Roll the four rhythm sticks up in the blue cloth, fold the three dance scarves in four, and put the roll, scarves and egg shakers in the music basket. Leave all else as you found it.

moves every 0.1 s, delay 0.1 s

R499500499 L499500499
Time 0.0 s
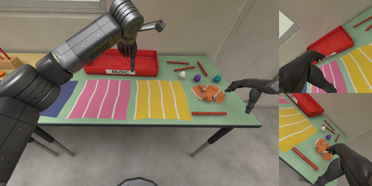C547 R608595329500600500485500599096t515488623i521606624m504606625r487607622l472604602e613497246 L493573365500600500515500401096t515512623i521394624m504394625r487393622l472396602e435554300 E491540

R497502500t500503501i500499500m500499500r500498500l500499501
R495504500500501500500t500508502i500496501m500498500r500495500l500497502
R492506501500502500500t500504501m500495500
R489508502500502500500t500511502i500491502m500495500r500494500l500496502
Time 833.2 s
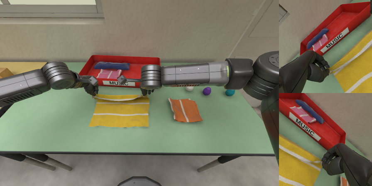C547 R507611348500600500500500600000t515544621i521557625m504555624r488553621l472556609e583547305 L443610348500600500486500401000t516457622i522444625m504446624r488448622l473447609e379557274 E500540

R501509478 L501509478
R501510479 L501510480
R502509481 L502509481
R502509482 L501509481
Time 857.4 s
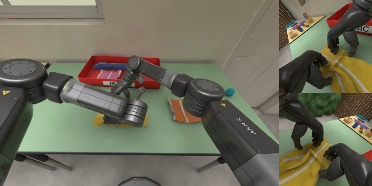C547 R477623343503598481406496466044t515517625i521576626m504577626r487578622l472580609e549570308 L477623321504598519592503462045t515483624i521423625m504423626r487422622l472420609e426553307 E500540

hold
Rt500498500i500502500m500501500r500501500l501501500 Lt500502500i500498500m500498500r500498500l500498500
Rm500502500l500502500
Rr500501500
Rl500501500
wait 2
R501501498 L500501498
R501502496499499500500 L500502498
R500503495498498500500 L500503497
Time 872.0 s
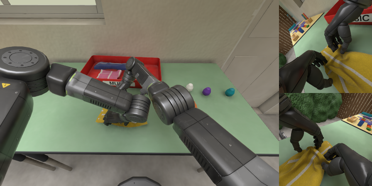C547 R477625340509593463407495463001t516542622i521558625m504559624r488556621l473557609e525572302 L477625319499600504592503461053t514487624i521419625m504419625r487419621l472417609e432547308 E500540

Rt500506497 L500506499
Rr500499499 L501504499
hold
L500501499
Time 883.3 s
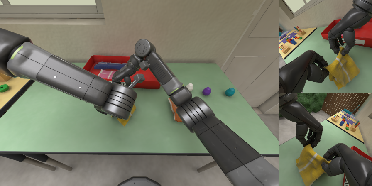C547 R481602343497598479401495491001t516541622i521557625m504558624r488555621l473556609e548586303 L475602322509598520578505438000t516457621i521444625m504446624r487447621l473445609e423521298 E500540

R509482500500515501500t501507498e525496502 L497482504500515500500
R509482500500515501500e525494502 L497482504500515500500
R510483500500515500500e525493502 L497484504500515500500
R509485500500515500500e521495501 L498485505500515499500
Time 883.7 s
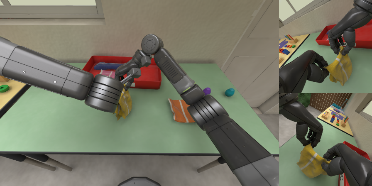C547 R484595344492598480401495512001t516541622i521557625m504558624r488555621l473556609e558585304 L474595325513598517564505423000t516457621i521444625m504446624r487447621l473445609e414517293 E500540

R509486500500515500500 L499486506500515499500
R508486500500514500500i499493498 L500486507500514500500
R509487499500514500500 L500487507500514500500
R509488499500514500500 L500487508500514500500
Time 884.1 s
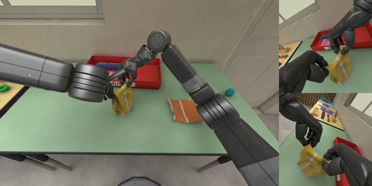C547 R488588344488598482406495534001t516541622i521557625m504558624r488555621l473556609e567584304 L473588328517598513544504410000t516457621i521444625m504446624r487447621l473445609e403517286 E500540

R509488500500515499500t501508498 L500487508500515499500
R509488500500515499500l500499500 L500488508500515499500
R509489499500515499500t501508497 L500490509500515500500e486502489
R509490499500515500500t501508497i500492497m501497499 L501491510500515500500
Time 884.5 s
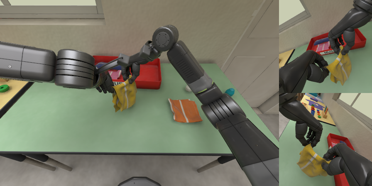C547 R491583344486598485415496553001t515542623i521557625m504558624r488555621l473555609e571583304 L473583331520598509524504403000t516457621i521444625m504446624r487447621l473445609e396518281 E500540

R508491500500515500500 L501491510500515500500t501494498
R507492500499514499500 L501492510500514499500
R507493500499514499500 L501493511500514499500
R507494500500515500500 L502494512500515500500l500501500
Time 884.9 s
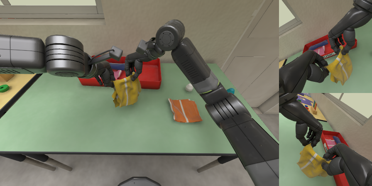C547 R494580345484598487426497567001t515542622i522557625m504558625r488555621l473555609e573582304 L474580335521598505507504400000t516456622i521444625m504446624r487447621l473445609e393520279 E500540

R507495501501515500500 L503495512500515500500
R507496501500515500500 L503495512500515500500
R506496502500514500500 L503495514500515500500
R506496502500514500500 L503496515500515500500
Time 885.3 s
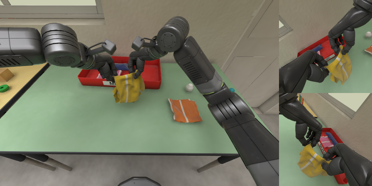C547 R496578346481598491442497581001t515542622i522557625m504558625r488555621l473555609e575581304 L475578340521598500485503401000t516456622i521443625m504446624r487447621l473446609e391523279 E500540

R506496502500514499500 L504497513500513500500t501494498e503503505
R505497502500512499500 L504497512501512500500
R504498502500510500500 L504498510501510500500i500507498
R503500501500507500500 L502500507500507499500m500501500
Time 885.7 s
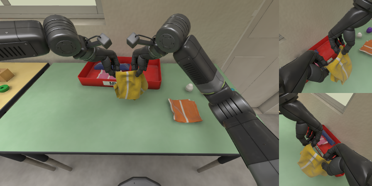C547 R498576347480598494458497590001t515542622i522557625m504558625r488555621l473555609e575580304 L476577346521598496468503405000t516456622i521443625m504446624r487447621l473446609e392524281 E500540

R501500500500504500500 L502500504500504499500r500501500
hold
Lt501493498
R501500499 Ll500501500
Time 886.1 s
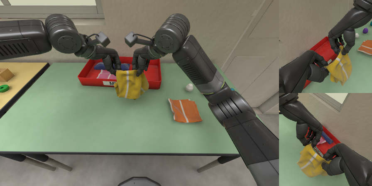C547 R499576348480598495462497593001t515542622i522557625m504558625r488555621l473555609e575580304 L477576348521598495463503407000t516456622i521444625m504447624r487448621l473446609e392526282 E500540

hold
Li499508498m500501500r500501500
Lt501493497i499508497
hold
